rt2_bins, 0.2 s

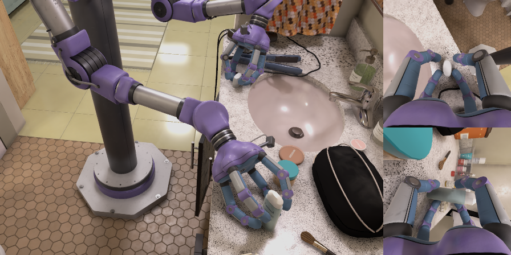R 811 -409 49, 81 -51 -29, -22 -72 66, 56, tips 0 -38 179, 38 0 179, 0 38 179, -39 0 179. L 553 55 29, -5 -60 -80, -76 -49 42, 46, tips 0 33 178, 34 0 178, 0 -33 177, -32 1 177. Camera 823 -827 674, -32 64 -70, 89 46 2

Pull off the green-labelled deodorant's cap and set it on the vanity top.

0 128 128 128 128 128 128 182 128 128 128 128 128 128 128 128 128 128 128 128 128 128 128 128 128 128 177 128 128 128 128 128 128 128 128 128 127 127 129
